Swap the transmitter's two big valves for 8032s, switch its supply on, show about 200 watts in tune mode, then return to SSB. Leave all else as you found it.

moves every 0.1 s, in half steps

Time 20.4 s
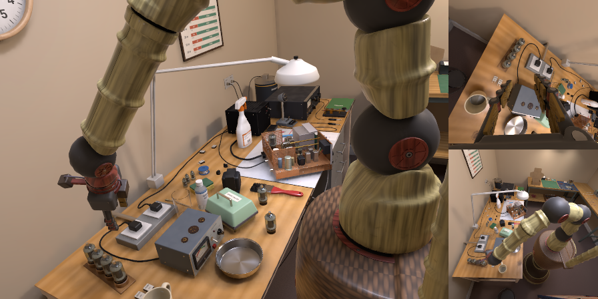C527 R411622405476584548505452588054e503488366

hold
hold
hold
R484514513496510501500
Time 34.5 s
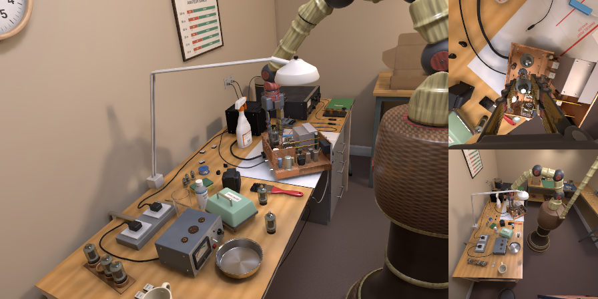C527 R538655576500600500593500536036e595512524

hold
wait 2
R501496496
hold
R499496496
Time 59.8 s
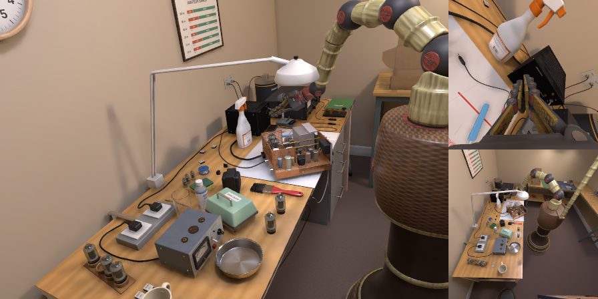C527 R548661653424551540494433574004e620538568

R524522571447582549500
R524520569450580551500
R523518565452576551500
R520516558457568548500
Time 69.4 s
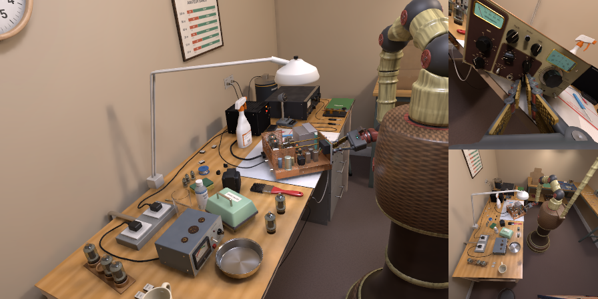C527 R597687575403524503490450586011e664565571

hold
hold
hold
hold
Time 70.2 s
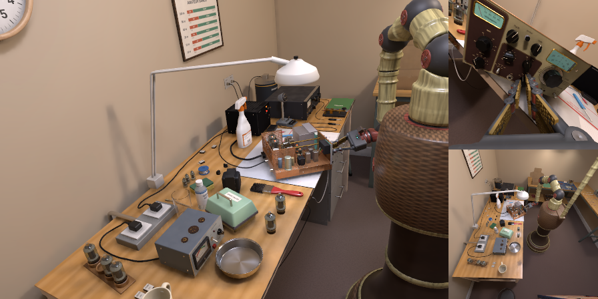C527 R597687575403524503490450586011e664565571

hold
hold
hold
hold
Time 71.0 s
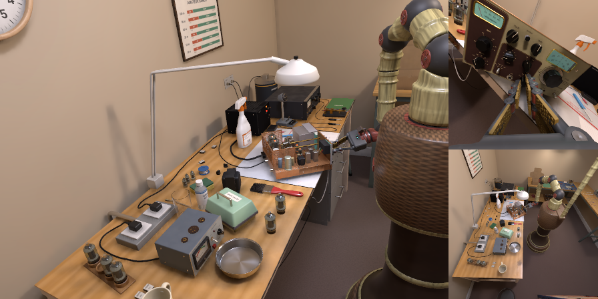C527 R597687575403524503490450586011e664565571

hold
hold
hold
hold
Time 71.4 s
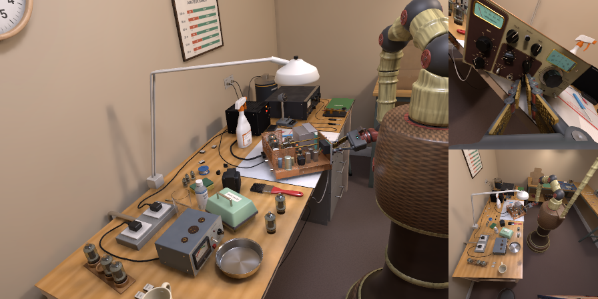C527 R597687575403524503490450586011e664565571

hold
hold
hold
hold
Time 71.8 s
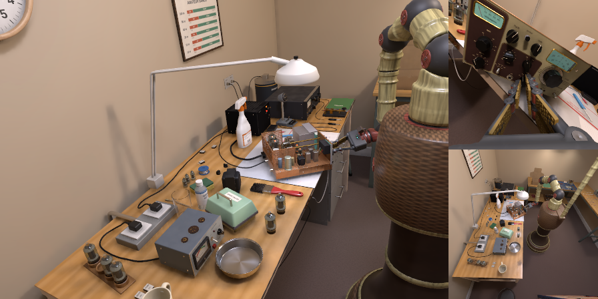C527 R597687575403524503490450586011e664565571

hold
hold
hold
hold
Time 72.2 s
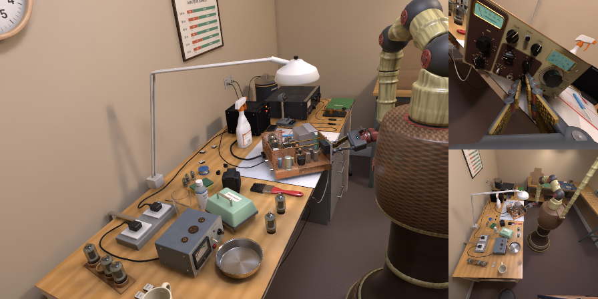C527 R597687575403524503490450586011e664565571

hold
hold
hold
hold
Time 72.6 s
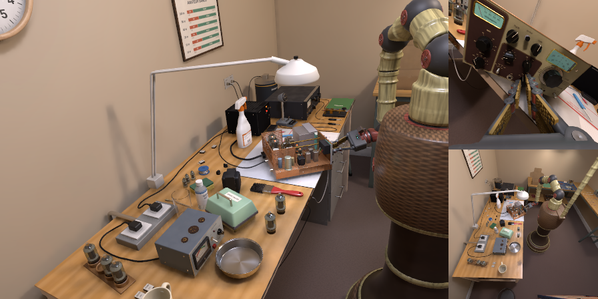C527 R597687575403524503490450586011e664565571

hold
hold
hold
hold
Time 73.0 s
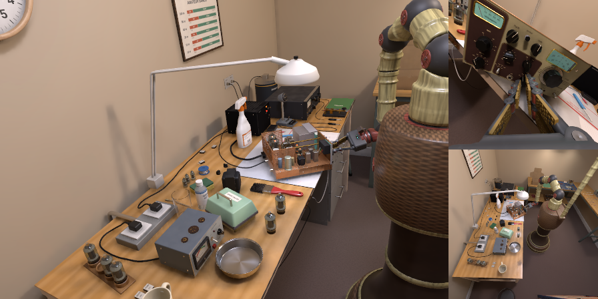C527 R597687575403524503490450586011e664565571

hold
hold
hold
hold
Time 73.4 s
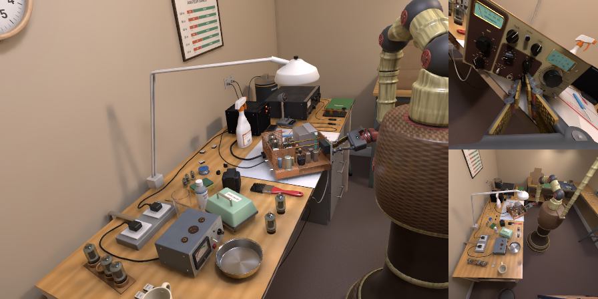C527 R597687575403524503490450586011e664565571

hold
hold
hold
hold
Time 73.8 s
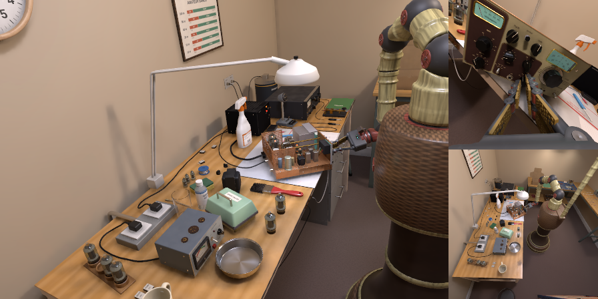C527 R597687575403524503490450586011e664565571

hold
hold
hold
hold
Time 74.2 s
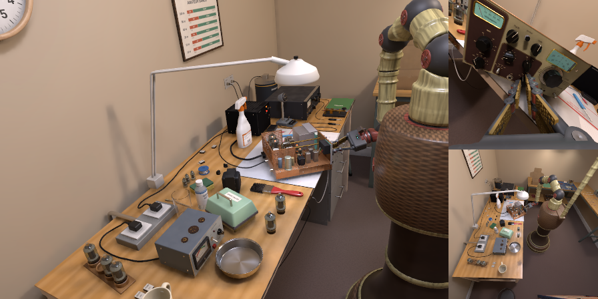C527 R597687575403524503490450586011e664565571

hold
hold
hold
hold
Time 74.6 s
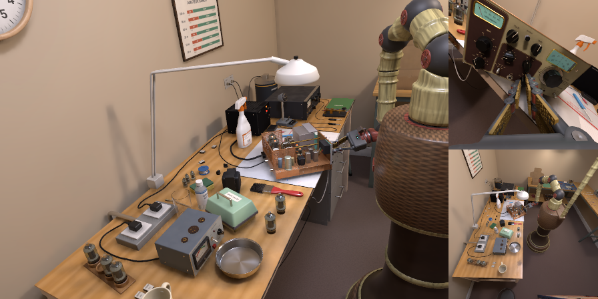C527 R597687575403524503490450586011e664565571

hold
hold
hold
hold
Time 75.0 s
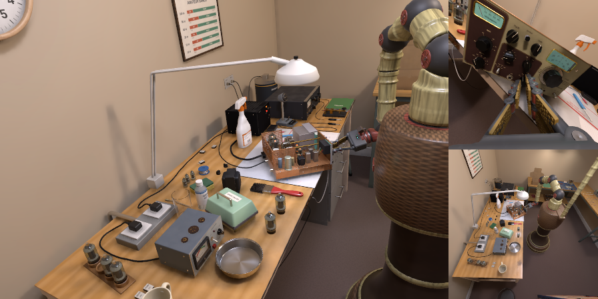C527 R597687575403524503490450586011e664565571

hold
hold
hold
hold
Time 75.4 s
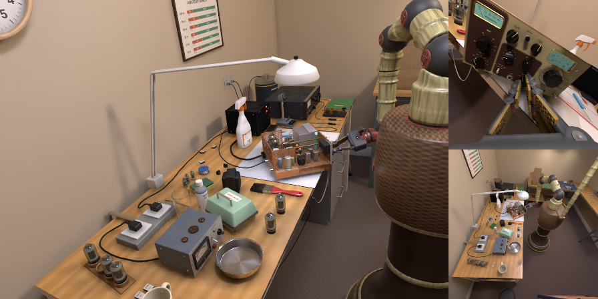C527 R597687575403524503490450586011e664565571

hold
hold
hold
hold
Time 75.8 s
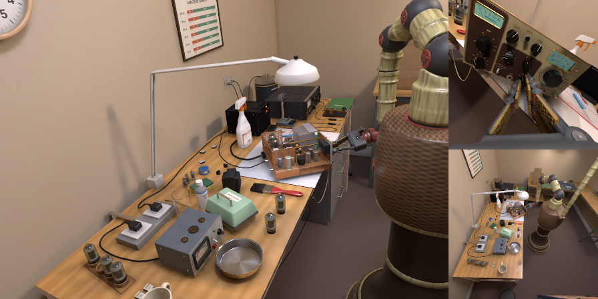C527 R597687575403524503490450586011e664565571

hold
hold
hold
hold
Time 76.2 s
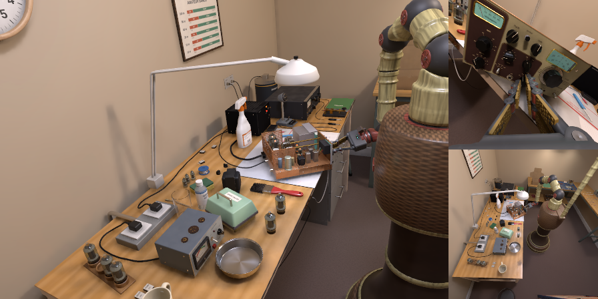C527 R597687575403524503490450586011e664565571

hold
hold
hold
hold
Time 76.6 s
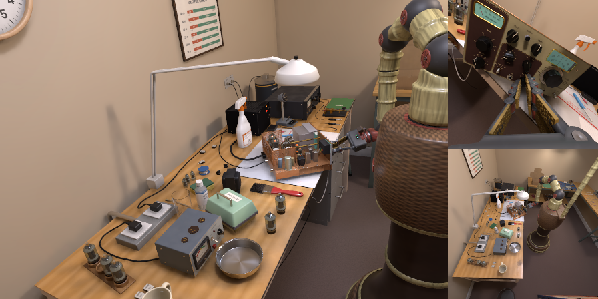C527 R597687575403524503490450586011e664565571

hold
hold
hold
hold
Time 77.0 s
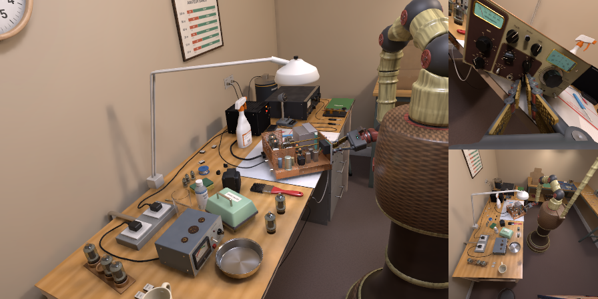C527 R597687575403524503490450586011e664565571

hold
hold
hold
hold
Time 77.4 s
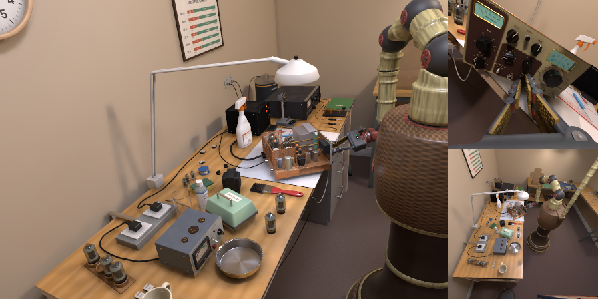C527 R597687575403524503490450586011e664565571

hold
hold
hold
hold
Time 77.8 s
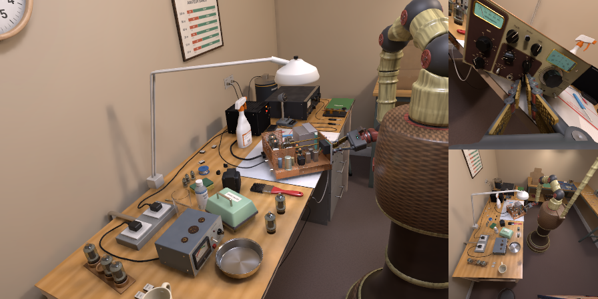C527 R597687575403524503490450586011e664565571

hold
hold
hold
hold
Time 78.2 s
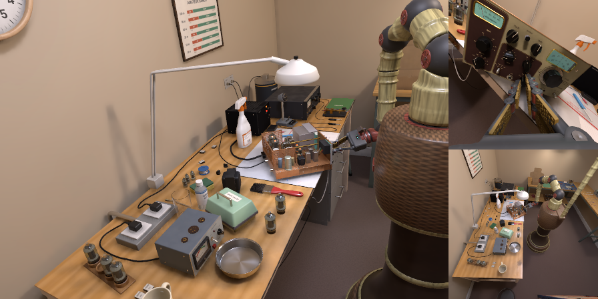C527 R597687575403524503490450586011e664565571

hold
hold
hold
hold
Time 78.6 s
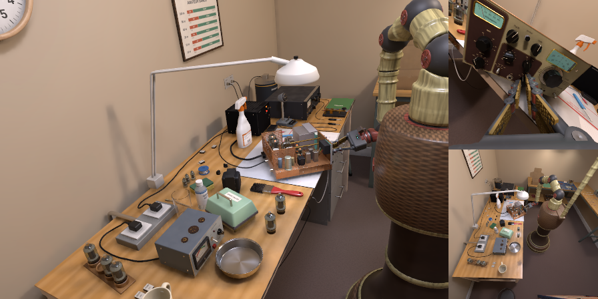C527 R597687575403524503490450586011e664565571

hold
hold
hold
hold
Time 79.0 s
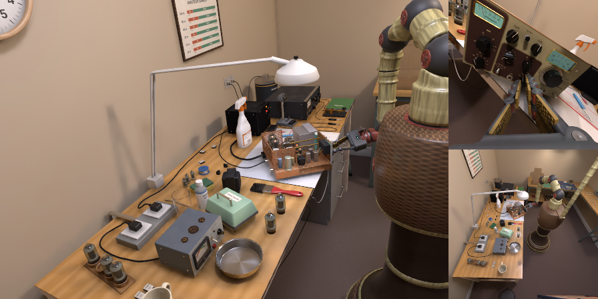C527 R597687575403524503490450586011e664565571

hold
hold
hold
hold
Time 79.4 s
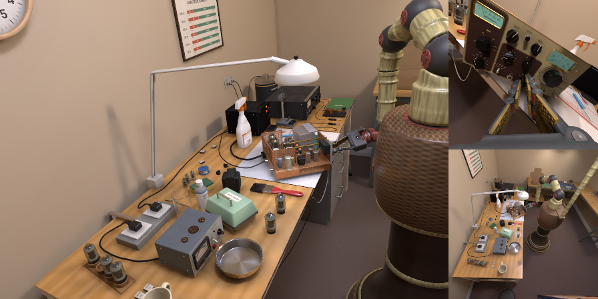C527 R597687575403524503490450586011e664565571

hold
hold
hold
hold
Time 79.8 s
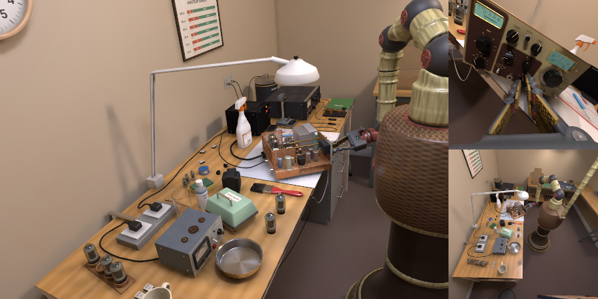C527 R597687575403524503490450586011e664565571

R502496498
hold
hold
hold
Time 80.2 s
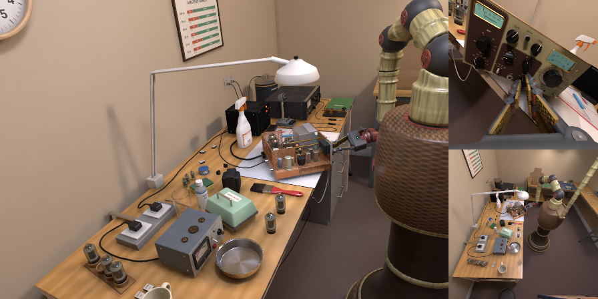C527 R597687575403524503490450586011e664565571

hold
hold
hold
hold
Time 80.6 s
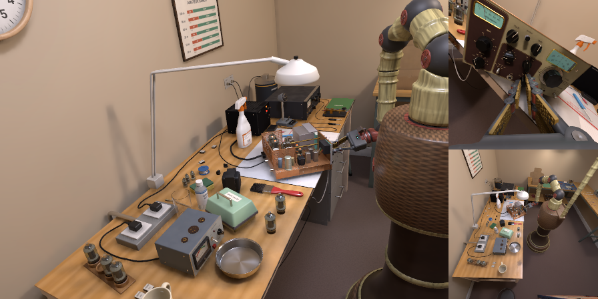C527 R597687575403524503490450586011e664565571

hold
hold
hold
hold
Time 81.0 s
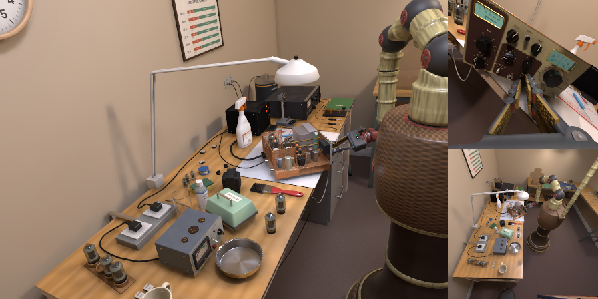C527 R597687575403524503490450586011e664565571

hold
hold
hold
hold
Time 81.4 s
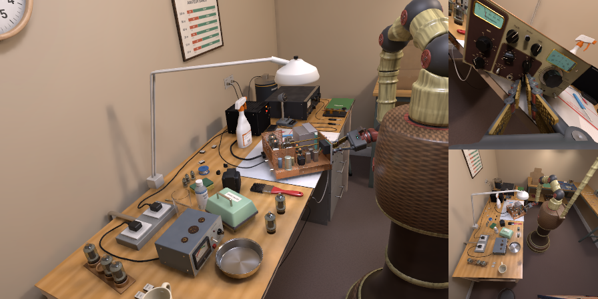C527 R597687575403524503490450586011e664565571

hold
hold
hold
hold
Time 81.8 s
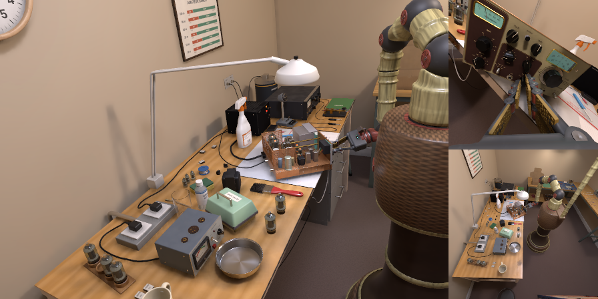C527 R597687575403524503490450586011e664565571

hold
hold
hold
hold
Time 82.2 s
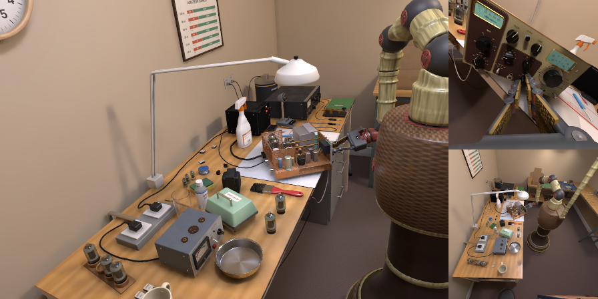C527 R597687575403524503490450586011e664565571

hold
hold
hold
hold
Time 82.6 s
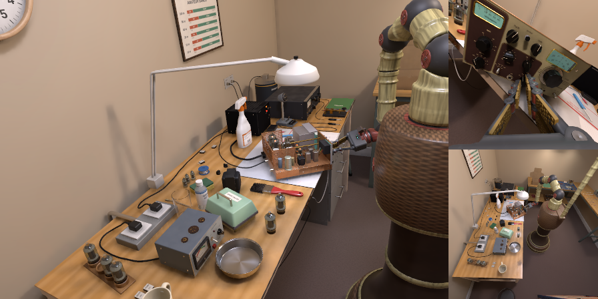C527 R597687575403524503490450586011e664565571

hold
hold
hold
hold
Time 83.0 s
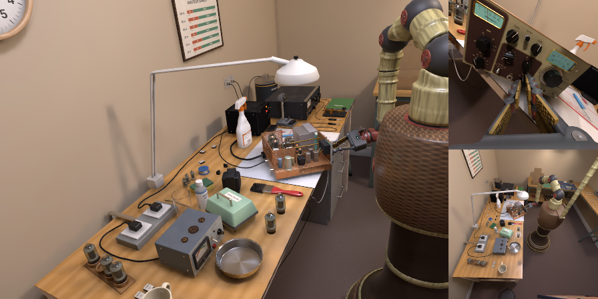C527 R597687575403524503490450586011e664565571

hold
hold
hold
hold
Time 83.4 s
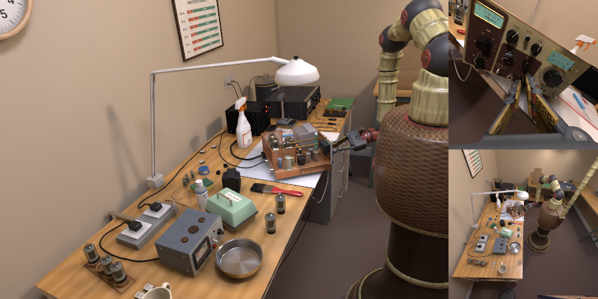C527 R597687575403524503490450586011e664565571

hold
hold
hold
hold
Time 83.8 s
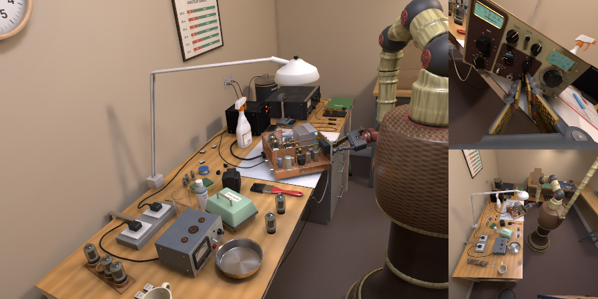C527 R597687575403524503490450586011e664565571

hold
hold
hold
hold
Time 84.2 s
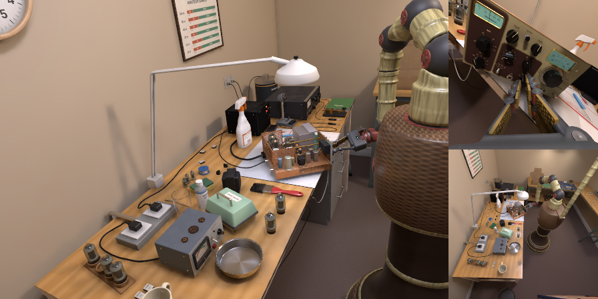C527 R597687575403524503490450586011e664565571

hold
hold
hold
hold
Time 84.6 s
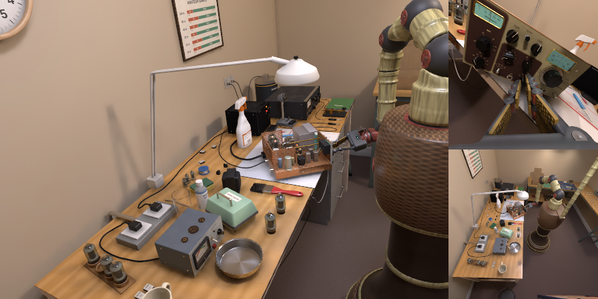C527 R597687575403524503490450586011e664565571

hold
hold
hold
hold
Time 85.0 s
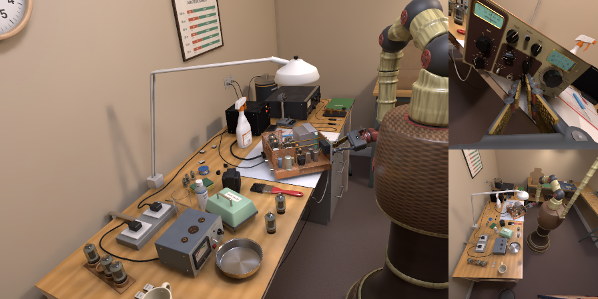C527 R597687575403524503490450586011e664565571

hold
hold
hold
hold
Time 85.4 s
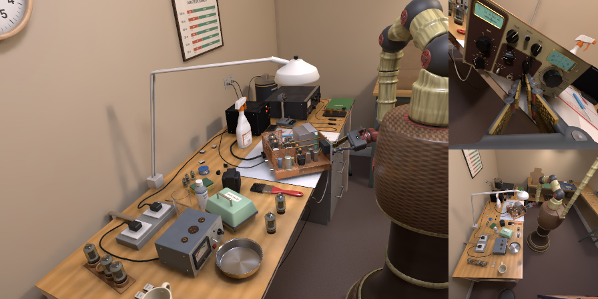C527 R597687575403524503490450586011e664565571

hold
hold
hold
hold
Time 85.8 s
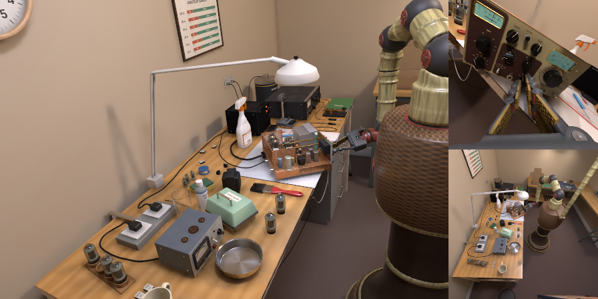C527 R597687575403524503490450586011e664565571

hold
hold
hold
hold
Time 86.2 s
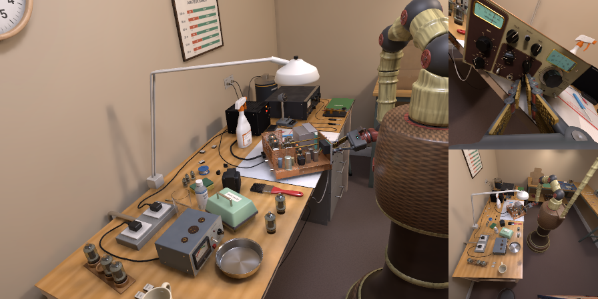C527 R597687575403524503490450586011e664565571

hold
hold
hold
hold
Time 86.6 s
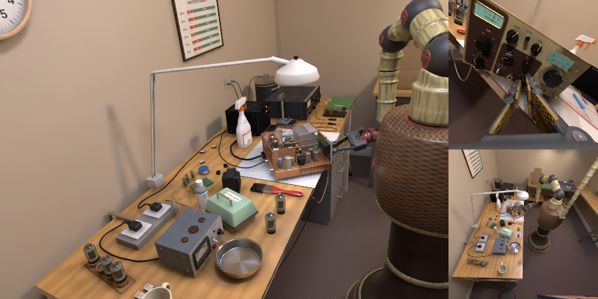C527 R597687575403524503490450586011e664565571

hold
hold
hold
hold
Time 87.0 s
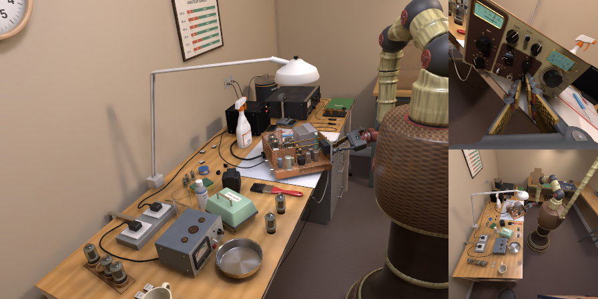C527 R597687575403524503490450586011e664565571

hold
hold
hold
hold
